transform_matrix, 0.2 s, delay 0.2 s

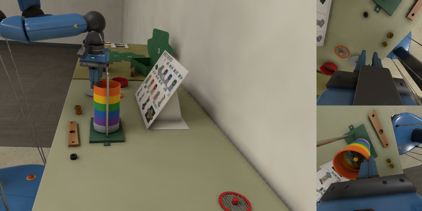R 515 -102 187, 1 0 -100, -100 0 -1, 4. L 462 116 159, 0 0 -100, -81 -59 0, 22. Base. Camera 772 -1018 513, -1 92 -38, 99 5 9
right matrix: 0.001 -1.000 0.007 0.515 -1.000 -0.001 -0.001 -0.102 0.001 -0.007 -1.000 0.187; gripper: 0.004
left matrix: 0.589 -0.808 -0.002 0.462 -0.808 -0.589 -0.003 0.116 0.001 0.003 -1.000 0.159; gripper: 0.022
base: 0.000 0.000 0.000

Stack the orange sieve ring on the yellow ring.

right matrix: 0.001 -1.000 -0.002 0.515 -1.000 -0.001 -0.004 -0.102 0.004 0.002 -1.000 0.192; gripper: 0.022
left matrix: 0.589 -0.808 -0.002 0.465 -0.808 -0.589 -0.003 0.124 0.001 0.003 -1.000 0.154; gripper: 0.042
